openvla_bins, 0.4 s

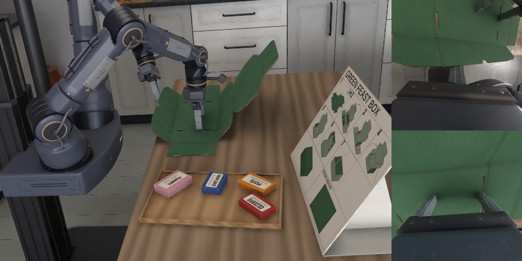R 15 -41 1613, 9 89 45, -7 45 -89, 100. L -139 -121 1742, 31 95 -7, -17 -2 -99, 0. Base. Camera 699, -8 -89 -45

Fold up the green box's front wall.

128 128 128 128 128 128 232 161 110 112 154 119 143 0 128 128 128
